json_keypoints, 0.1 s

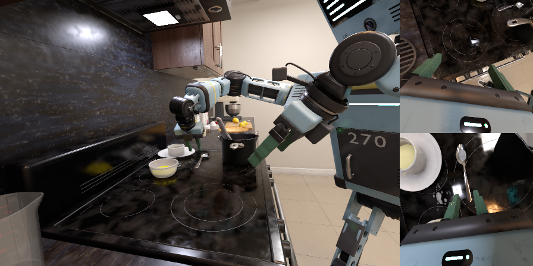R 456 -518 88, -37 -30 -88, -70 71 5, 32. L 515 -70 184, 15 -63 -76, -97 -25 1, 110. Camera 831 193 304, -48 -86 -19, -86 50 -5
{"right": {"points": [500.5, -482.2, 193.0, 474.5, -536.7, 86.2, 438.1, -500.1, 88.9]}, "left": {"points": [496.9, 5.3, 274.9, 452.6, -86.6, 184.3, 578.3, -54.3, 183.1]}}

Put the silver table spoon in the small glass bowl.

{"right": {"points": [499.3, -482.3, 191.1, 473.7, -537.1, 84.3, 437.3, -500.5, 86.8]}, "left": {"points": [496.9, 5.2, 274.9, 452.6, -86.7, 184.3, 578.3, -54.5, 183.1]}}
